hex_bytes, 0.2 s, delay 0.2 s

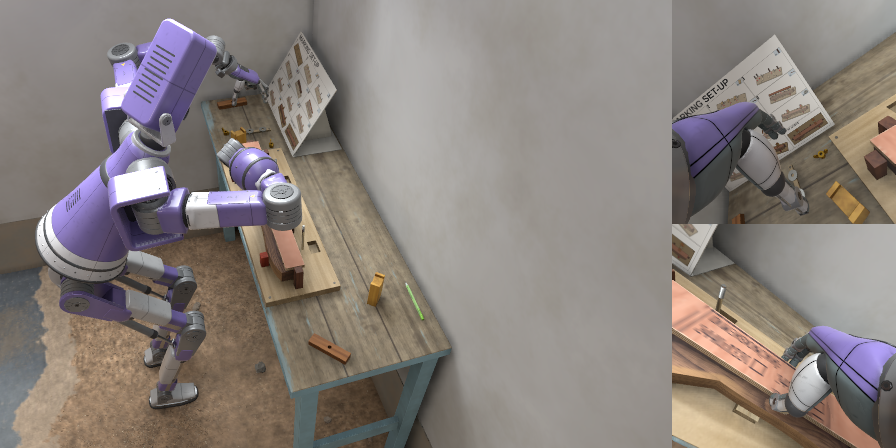R -126 1222 1288, -2 100 -4, 94 3 33, 50, tips 16 24 124, 23 89 126, 6 89 125, -10 42 56. L -218 1135 1682, 1 100 0, -95 1 -32, 93, tips 15 7 124, 23 -101 126, 7 -101 126, -10 -41 66. Base. Camera 2107, 5 72 70, 100 -7 0

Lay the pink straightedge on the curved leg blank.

80681982C800800800A1D800800800800800800800800800800800800800800800800800800083800800800800800800800800800800800800800800800
